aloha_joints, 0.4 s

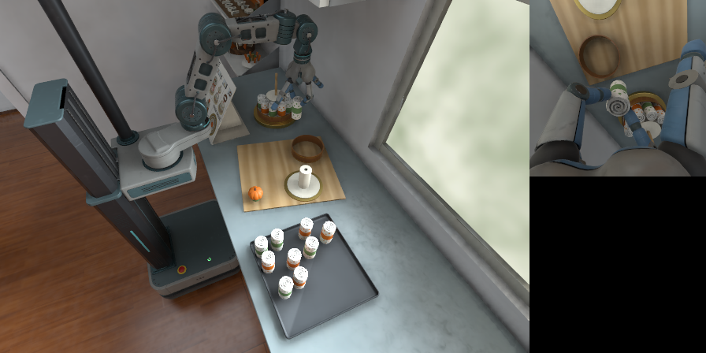R joints -16 25 21 80 0 80 -113, 629 -22 1057, 0 0 -100, -24 97 0, 39, tips 0 -28 157, 122 0 140, 0 30 158, -121 0 141. Torso joints 590. Base. Camera 177 -813 1683, 22 59 -78, 93 -37 -2
[-0.272, 0.432, 0.360, 1.391, 0.003, 1.389, -1.974, 0.24, 0.000, -0.028, 0.157, 0.122, 0.000, 0.140, 0.000, 0.030, 0.158, -0.121, 0.000, 0.141, 0.590, 0.000, 0.000, 0.000]

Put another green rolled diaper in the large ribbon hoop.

[-0.329, 0.272, 0.470, 1.215, -0.002, 1.455, -2.015, 0.15, 0.000, -0.026, 0.158, 0.122, 0.000, 0.140, 0.000, 0.026, 0.156, -0.121, 0.000, 0.141, 0.590, 0.000, 0.000, 0.000]
